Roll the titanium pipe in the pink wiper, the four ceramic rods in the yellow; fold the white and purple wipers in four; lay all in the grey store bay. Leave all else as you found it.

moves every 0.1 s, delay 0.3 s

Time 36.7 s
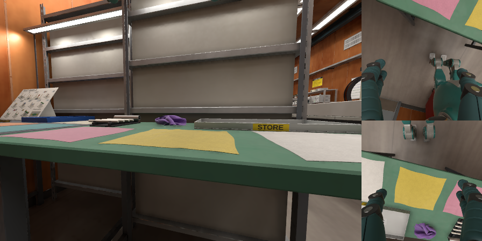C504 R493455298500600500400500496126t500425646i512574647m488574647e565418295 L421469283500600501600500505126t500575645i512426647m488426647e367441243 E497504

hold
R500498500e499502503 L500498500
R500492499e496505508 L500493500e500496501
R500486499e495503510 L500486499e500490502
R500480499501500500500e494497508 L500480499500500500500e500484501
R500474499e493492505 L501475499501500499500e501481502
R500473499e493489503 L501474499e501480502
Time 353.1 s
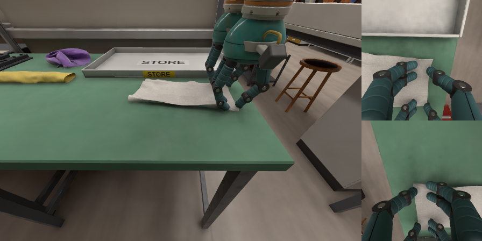C543 R530539309500600503400500505015t500484646i512516646m488516647e577428282 L529539335500600500600500496016t500517646i512484647m488484647e481468279 E500543

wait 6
L500501500
R500501500 L500502500
R500502500 L500503500i500499500
R500503500
R501504500t500499500
R501503500 L501503500
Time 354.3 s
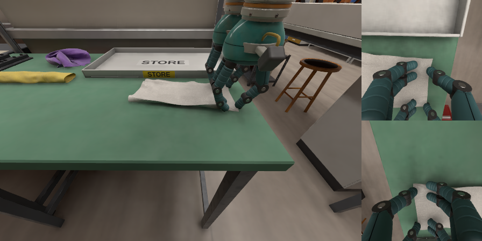C543 R529539309500600503400500505015t500484646i512516646m488516647e577429282 L529539335500600500600500496016t500517646i512485646m488484646e482469279 E500543

hold
Ri500501501
Li500499501
Lm500499501
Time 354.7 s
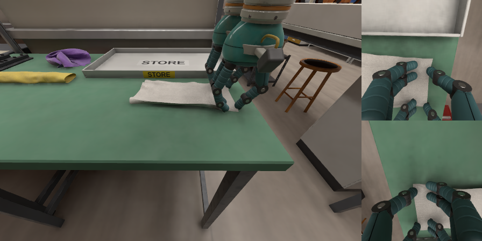C543 R529539310500600504400500505015t500483645i512515646m488516646e577429283 L529540335500600500600500496016t500517646i512484646m488485646e483469278 E500543

Li500498501
Rt500504500i500496500m500495500 Lt500494500i500504501m500504501
R501502500
Rt500504500i500496500 L500502500i500504500m500505500
Rt500504500i500496500m500495500 Lt500494500i500505500m500505500
Rt500504500i500496500m500495500 Lt500494500i500505500m500505500
Rt500504500i500496500m500495500 Lt500494499m500505500
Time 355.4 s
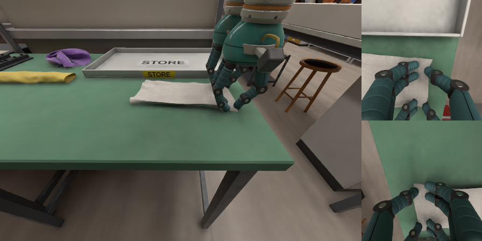C543 R530539310500600504400500505008t500487645i512512646m488512646e577429283 L529539335500600500600500496007t500512646i512488646m488488647e482469279 E500543

Rt500504500i500496500m500494500 Lt500493499i500505500m500505500
Rt500505500i500496500 Lt500493500i500501500m500505500
R501502500t500505500i500495500m500493499 L501502500t500494500m500506500
Rt500499500i500495500m500493499 Lt500498499i500502499m500504499
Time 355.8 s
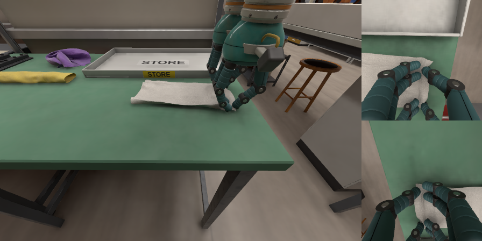C543 R529539310500600504400500505003t500489645i512509646m488510647e577429283 L529539335500600500600500496000t500508646i512490647m488493647e482469279 E500543

Ri500494500m500493499 Lt500494496i500507498m500507497
Rt500503499i500498499m500497498 Lt500489495i500510497m500510496
Rt500508498i500496498m500495497 Lt500486493i500511496m500511495
Rt500512495i500494496m500492495
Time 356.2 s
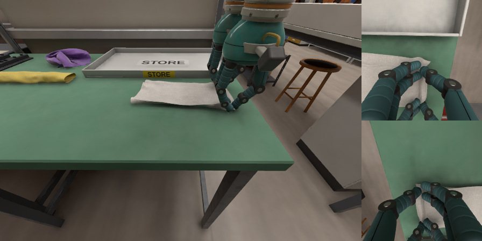C543 R529539310500600504400500505000t500490646i512506647m488506648e577429282 L529539335500600500600500496000t500506647i512491647m488494648e482469279 E500543

Rt500513494i500492495m500490495 L500503501
Ri500493496
hold
Rt500509496
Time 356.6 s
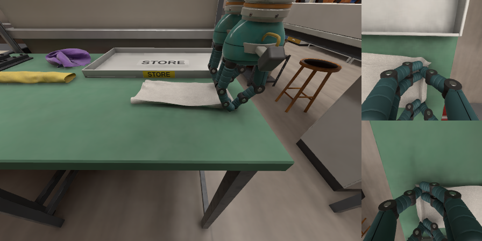C543 R530539310500600504400500505000t500494645i512502645m488505647e577429282 L529539335500600500600500496000t500504646i512494647m488494647e482469279 E500543

hold
hold
hold
hold
R500503500
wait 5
R502500499500500499500 L501500500501500499500
R505498498501500498500 L504497499501500498500
R508495496502500496500 L506495498500500496500
R510494495502500495500e502495497 L510493496500501495500
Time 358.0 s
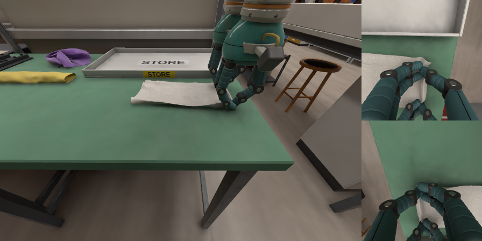C543 R529539310500600504400500505000t500495644i512500644m488505647e577429283 L529539335500600500600500496000t500504646i512494647m488494647e482469279 E500543

R511495495501499496500e508500497 L511494495500501495500
R512499495500500496500e509501498 L513498495500500496500
R513500496500500497500e505498498 L513501495500500497500
R513500495500500497500e505497498 L513501494499500497500
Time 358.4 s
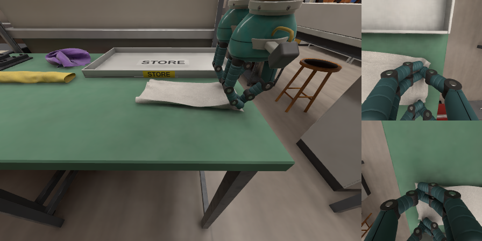C543 R533537308506600507400506504000t500497644i512501644m488502645e577426281 L532536334506600501600494495000t500504646i512494646m488495647e478466281 E500543

R513498495500500497500e509500497 L513498495500500497500t500488494
R512498494500500496500e512504498 L512498495500500497500
R511497494500500496500t500501500i500500501m500499500 L511496494500500496500
R509495494500500496500t500498500i500502501m500501500 L509495493500500496500
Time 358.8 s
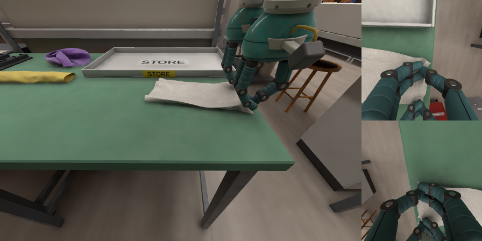C543 R540536306511599507401511504000t500497644i512501644m488502645e582426280 L539536331511599501599489495000t500504646i512494646m488495647e479466281 E500543

R505489496500500497500i500502501 L504490497500500496500
R501487497500500497500t500499500 L501488498500500497500
R497488499499500497500 L497488499500500497500
R493489500499500497500i500502501 L493489500499500497500
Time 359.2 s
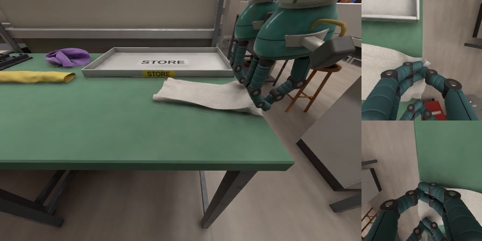C543 R543533304516598507401516504000t500496644i512502645m488502646e584425279 L543533329516599501599484495000t500504646i512494646m488495647e477464282 E500543

R490491501500500497500t500499500 L490491501499500497500
R489492501 L489492501
R491494501500500499500i500502501 L491494501500500499500
R494497501500500499500 L494496501
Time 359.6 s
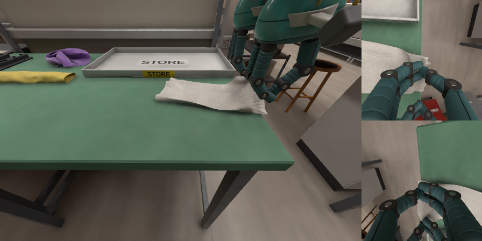C543 R542528303520598507402520504000t500496644i512502645m488503645e582422278 L541528329521598501598479495000t500504646i512494646m488495647e471461285 E500543

R497499501
Rt500499500i500503501 L499500500
Rm500501501
Rt500498500
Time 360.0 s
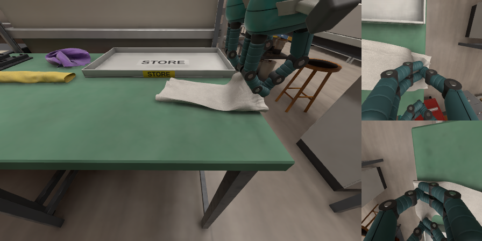C543 R538526304522597507403522504000t500495644i512502645m488502645e579421278 L538526329522597501597478495000t500504646i512494646m488495647e465459287 E500543

Lt500485492i500510495m500513494
R500501499t500494501i500507501m500506501 L502503499t500476485i500518491m500520489
R500501498501500501500t500486502i500514502m500514501 L504505498500500501500t500470479i500523487m500525485
R501501497501500502500t500482502i500518501m500519501 L506507498500501502500m500525485
R501500497502501503500 L507508498500502502500
R501500497502501503500t500493500m500509500 L508510497501502502500
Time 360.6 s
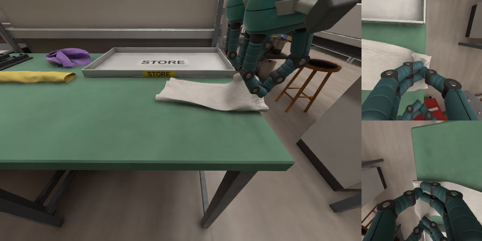C543 R538526304522597507402522504000t500492644i512507646m488505646e578421278 L538526329522598501597478495000t500503645i512495646m488495647e465459287 E500543

R501500497502501502500i500503500 L507510497501501502500
R500501497502501502500 L506510498500501502500
R500501497502500502500t500501500 L505511498500501503500
R501500497502500503500 L504512498501501504500
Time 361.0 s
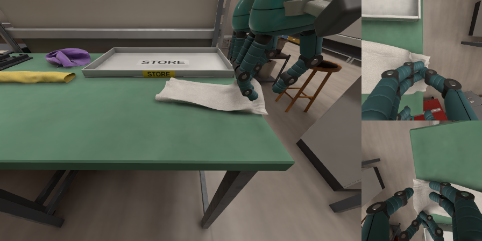C543 R539526302518598510402518506029t500476645i512522647m488522647e581420277 L541530328519598501598481493000t500503645i512496646m488496647e470461285 E500543

R501500497m500499500e503497497 L504512498501502504500
R500501497501501502500i500499500e501497498 L503509498
L501506499500500501500
L500504500500500501500
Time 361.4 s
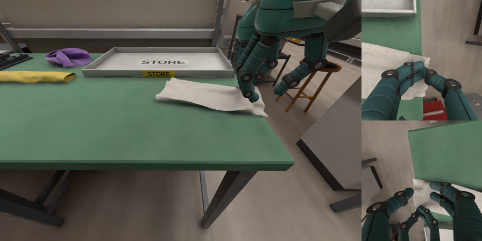C543 R539526301515598513401514507029t500477645i512522647m488522647e583419276 L543535327514599501599486491000t500503645i512496646m488496647e476464282 E500543

hold
R501500500
hold
Li500521488m500524486
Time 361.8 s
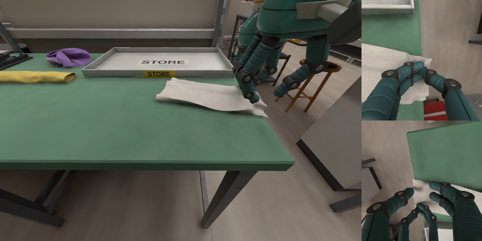C543 R539526300514598513401513508028t500477645i512522647m488522647e583419276 L544537327512599501599488490000t500503645i512496646m488496647e480466280 E500543

Lt500482487i500512492m500515491
Lt500503497i500496499m500497498
Lt500518500i500484501m500485500
Lt500521501i500481502m500482501
Lt500519502i500485502m500483501
